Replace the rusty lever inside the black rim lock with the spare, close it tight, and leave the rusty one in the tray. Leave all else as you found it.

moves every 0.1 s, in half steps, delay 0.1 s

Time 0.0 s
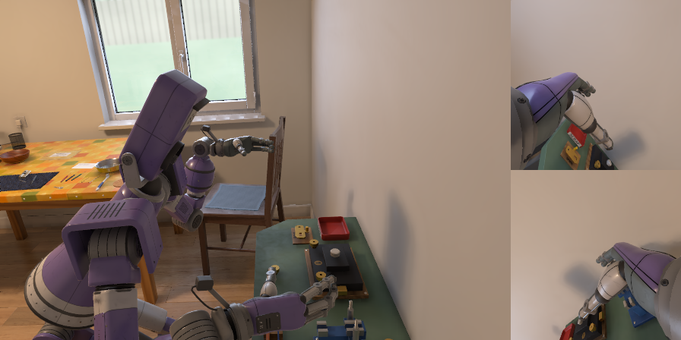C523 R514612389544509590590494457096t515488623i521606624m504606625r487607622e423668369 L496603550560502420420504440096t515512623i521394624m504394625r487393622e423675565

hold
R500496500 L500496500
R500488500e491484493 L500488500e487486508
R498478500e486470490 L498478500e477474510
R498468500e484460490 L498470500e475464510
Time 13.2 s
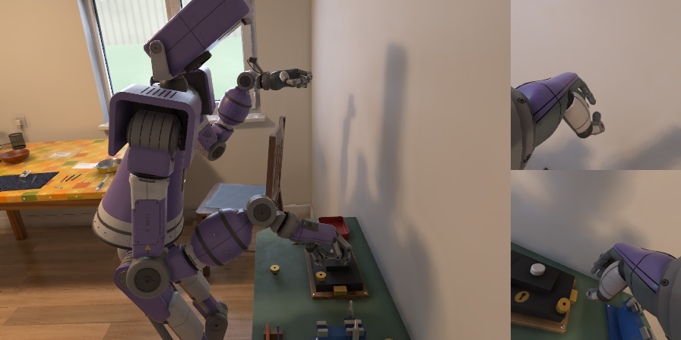C523 R538638436535594498592466482034t515523624i524571626m506571625r490540566e431629423 L541552565559515420419512443009t517470606i518436607m506456574r490460566e450611589

L525602474561508504500e483508494
L522618471569512503500e479510493
L516626470573518504500e479508491
L508634471577524503500e479508491
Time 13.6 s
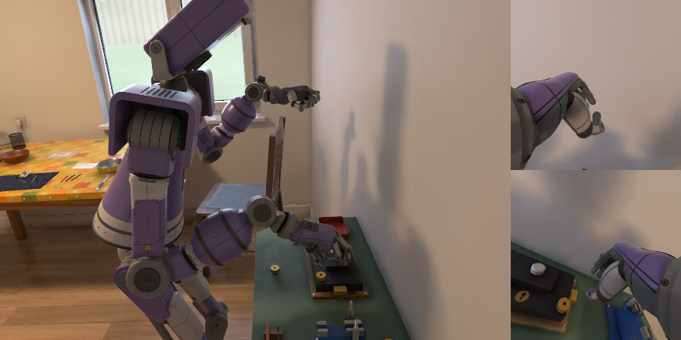C523 R538638436534594498592466482034t515523624i524571626m506571625r490540566e431629423 L546575560553549431415532457009t517470606i518436607m506456574r490460566e446613588

L500638470579528503500e477508491
L492634471577530501500e477508491
L484624474573534502500e477504491
L478618475567536503500e477504491
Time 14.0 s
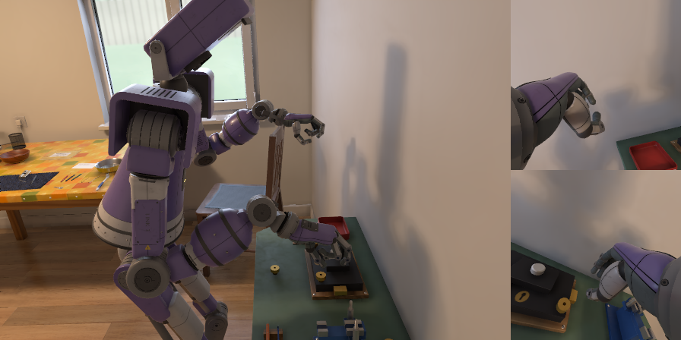C523 R538638436535594498592466482034t515523624i524571626m506571625r490540566e431629423 L546605554541582460410544497009t517470606i518436607m506456574r490460566e441615585

L475608477563538501500e479504493
L473594480555536501500e481504495
L473576481544532500500e483504494
L478560485536528499500e485502496
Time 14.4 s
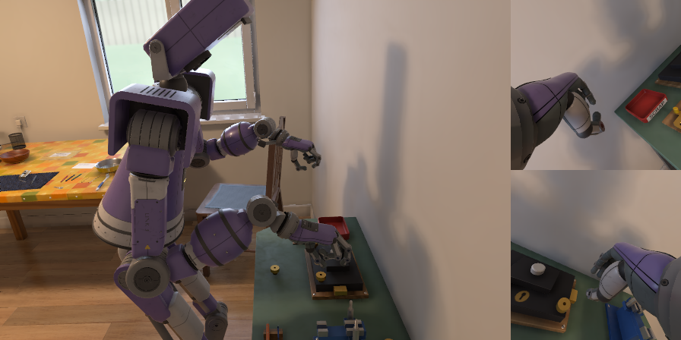C523 R538638436534594498592466482034t515523624i524571626m506571625r490540566e431629423 L540628551534594490415535539009t517470606i518436607m506456574r490460566e437616584

L484542490524520501500e492502497
L489526495514514500500e496500499
L495512497506506501500e498500498
hold
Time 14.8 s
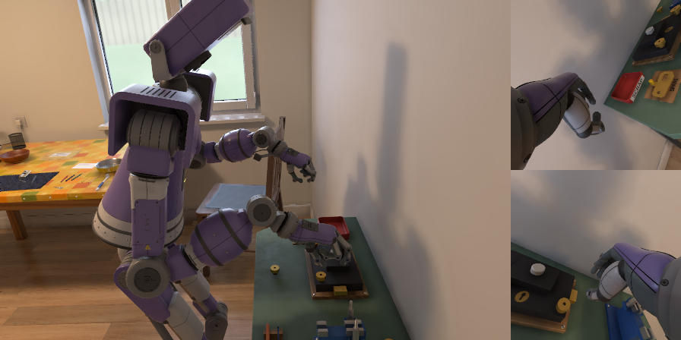C523 R538638436535594498592466482034t515523624i524571626m506571625r490540566e431629423 L537638549534594504423526558009t517470606i518436607m506456574r490460566e434616583

hold
hold
R497502506503514506500e516506510
R494506513508532513500e531510520
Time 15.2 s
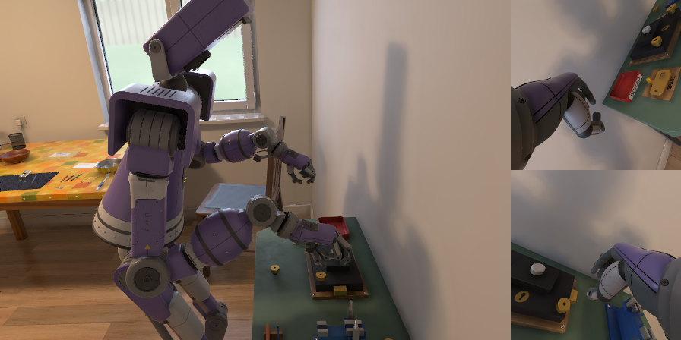C523 R538638436535594498592466482034t515523624i524571626m506571625r490540566e431628423 L537638548534594504423525559009t517470606i518436607m506456574r490460566e434616583

R493510519511552519500e555512531
R491512523513566524500e577508534
R489516524514576526500e591506546
R489518524514580526500e583502575
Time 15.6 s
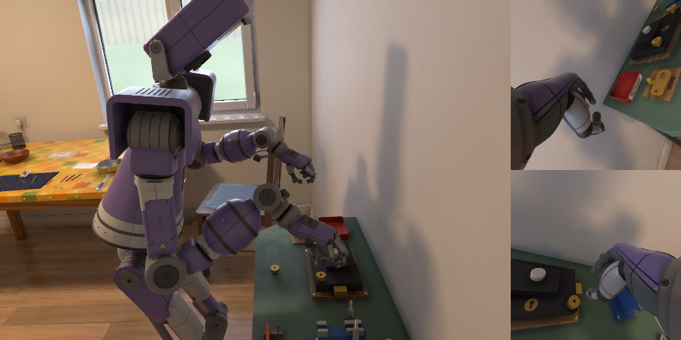C523 R536641439521598496584480450034t515523624i524571626m506571625r490540566e441631428 L537638549534594504423525559009t517470606i518436607m506456574r490460566e435616583

R489526522513576524500e565498592
R491530519511566521500e552492572
R494534513506552513500e541492533
R499530504503536508500e527494506
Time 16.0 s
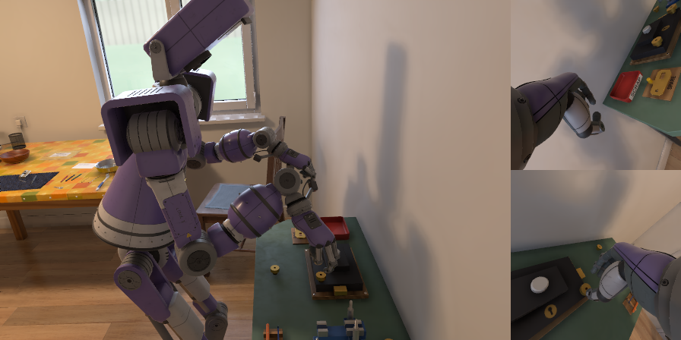C523 R533646444503600499547498412034t515523624i524571626m506571625r490540566e455630443 L537638549534594504423525559009t517470606i518436607m506456574r490460566e435616583

R500520500503518504500e514498498
Re506500497
hold
hold
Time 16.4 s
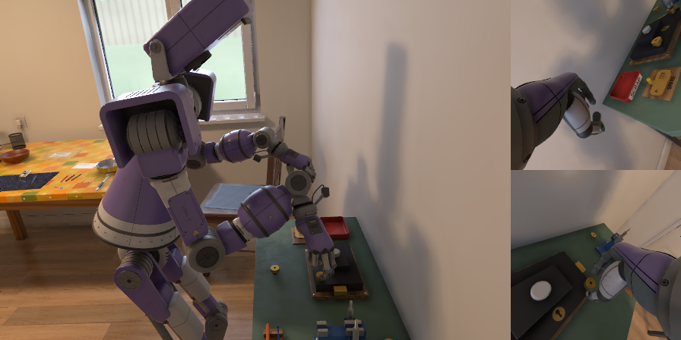C523 R533650445499600501532501405034t515523624i524571626m506571625r490540566e459630444 L537638549534594504423525559009t517470606i518436607m506456574r490460566e434616583

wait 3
R500510500t500502500i500498500m500499500
R500520500t501508499i500495499m500496499r500500498
R500524500500502498500t500504500i500495500m500495500r500500499
R500522502t500503500i500495500m500495500r500500501
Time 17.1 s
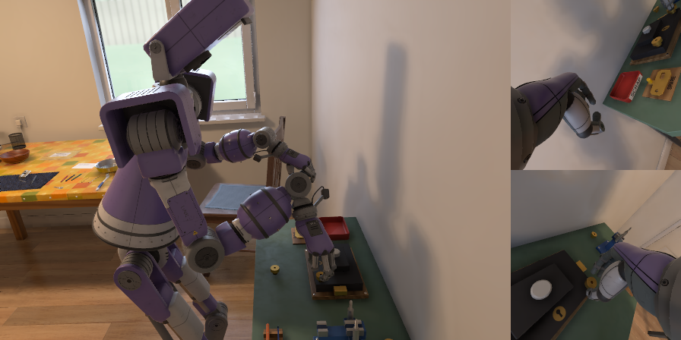C523 R533652445499600501532501405030t515525624i524569625m506570625r490540566e458630444 L537638549534594504423525559009t517470606i518436607m506456574r490460566e435616583

R500514502500500500500t499502500i500496500m500496500r500500501
R500506500t500503500m500496500
Ri500500499m501500500
Rt501509498i499494499m500495498r500500499
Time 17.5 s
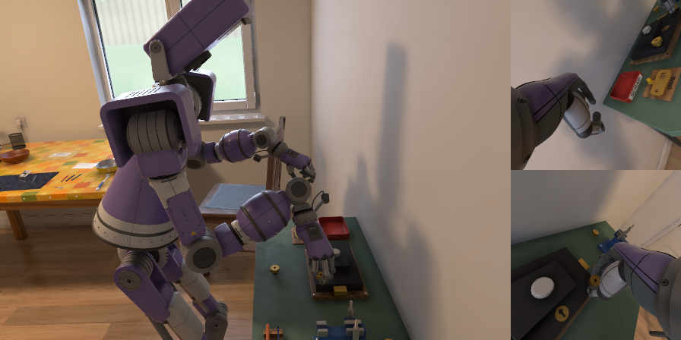C523 R533655445500600500531500405021t515529624i524564625m506565625r490540566e457630444 L537638548534594504423525559009t517470606i518436607m506456574r490460566e435616583

R500500502500492500500t502521493i498488497m500489496r500500497
R500500500500454500500t503529488i498484495m499485493
R500500500500412500500t502524490i498486495m499487494r500500497e455504407
R500500498500388500500t501516495i499491497m500492497r500500497
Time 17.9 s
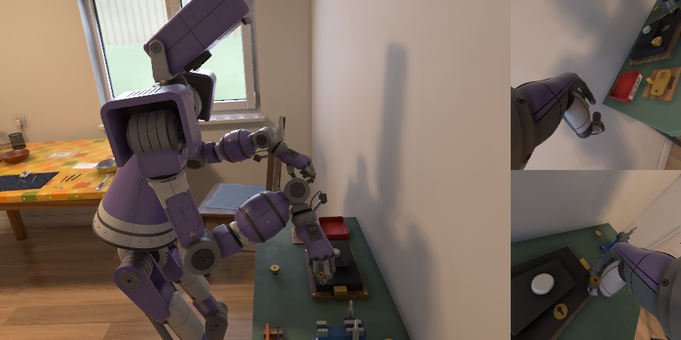C523 R533655445500600500543500410018t515531624i524563625m506564625r490540564e455630441 L537638549534594504423525559009t517470606i518436607m506456574r490460566e435616583

R500500498500384500500t501515495
R500500498502386500500t501516494r500500497e471464363 L500500500
R500500500502386500500t501517494
R500500500502386500500r500501497
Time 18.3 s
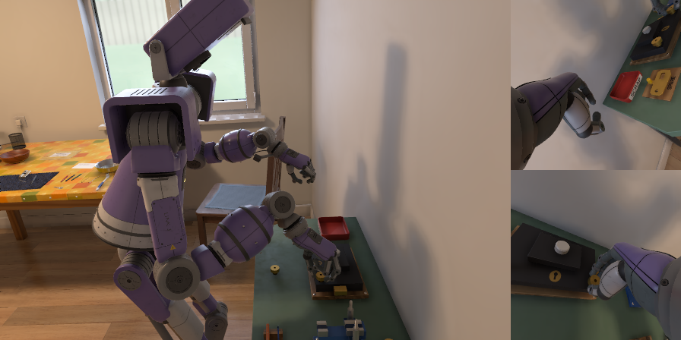C523 R533655445499600499596500471018t515530624i524562625m506564625r490540560e447627414 L537638549534594504423525559009t517470606i518436607m506456574r490460566e434616583

R500500500502384500500
R500500500502386502500
R502500498502384502500r500501498
R502500498504386501500
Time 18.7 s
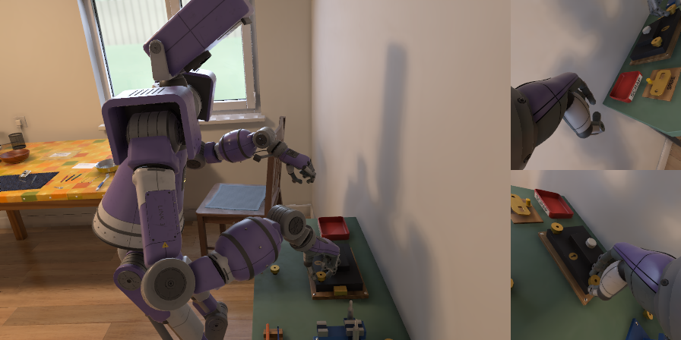C523 R532655445500600499586501552018t514530623i524562625m506564625r490541558e452611389 L537638548534594504423525559009t517470606i518436607m506456574r490460566e434616583

R504500497502386500500e572466492
R504500497502386500500
R502500500502382502500
R504500501500386502500
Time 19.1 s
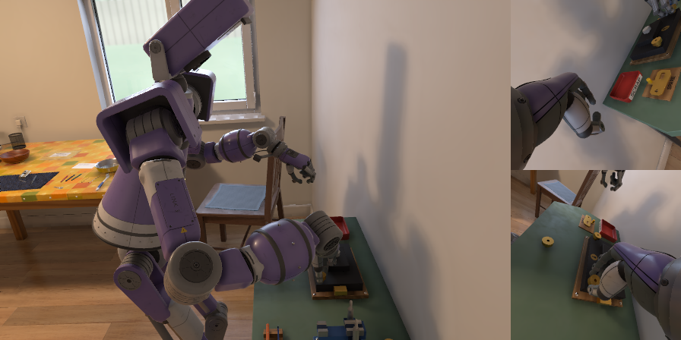C523 R533655444500600499519501598018t515530623i524563625m506564625r490542556e467602385 L536638549534594504423525559009t517470606i518436607m506456574r490460566e434616583

R502500502500386500500
R502500502500384500500
R502500502498384500500t501514496i498493498m500494498r500501500
R503500504498382500500t500505499i499498499m500498499e583466559
